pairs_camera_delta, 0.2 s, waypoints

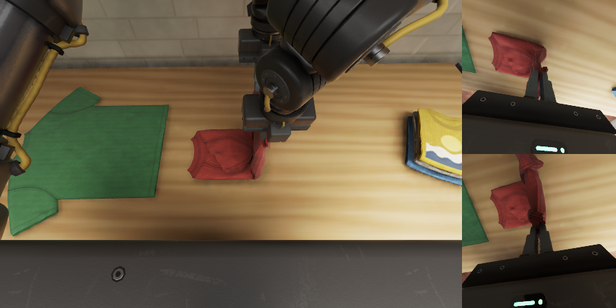R 74 -41 450, -1 27 96, 100 -3 2, 6. L 71 -165 521, 0 58 81, 100 -3 2, 6. Base. Head 0 60. Camera 577, 0 -50 -87

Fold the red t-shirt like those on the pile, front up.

R: position x=-13 y=+2 z=+1 rotation rx=+0.1 ry=+0.0 rz=-0.2 grip=-1 | L: position x=-13 y=+2 z=+1 grip=-1 | base forward=+0 left=+0 turn_left=+0.0 | head pan=-0.2 tilt=-0.1
